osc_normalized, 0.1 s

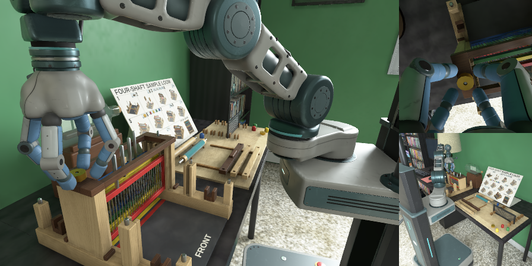R 543 404 203, -1 1 -100, -93 -37 0, 42, tips 0 -30 158, 30 0 158, 0 30 158, -31 0 158. Base. Camera 268 679 388, 23 -92 -33, -97 -25 2

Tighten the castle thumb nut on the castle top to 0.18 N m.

[-0.002, 0.000, -0.001, 0.000, 0.000, 0.314, 0.48, 0.000, 0.000, 0.000, 0.000, 0.000, 0.000, 0.000, 0.000, 0.000, 0.000, 0.000, 0.000, 0.000, 0.000, 0.000]
